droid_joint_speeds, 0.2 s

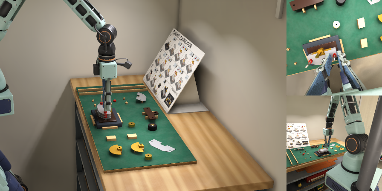R joints 12 27 -18 111 11 44 -23, 436 -203 101, 0 0 -100, -23 -97 0, 21. Torso joints 377. Base. Camera -244 -1776 851, 44 81 -38, 89 -46 3

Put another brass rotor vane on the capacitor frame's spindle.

[-0.03, -0.21, -0.06, -0.12, -0.11, 0.32, 0.07, 0.85, 0.000, 0.000, 0.000, 0.00]
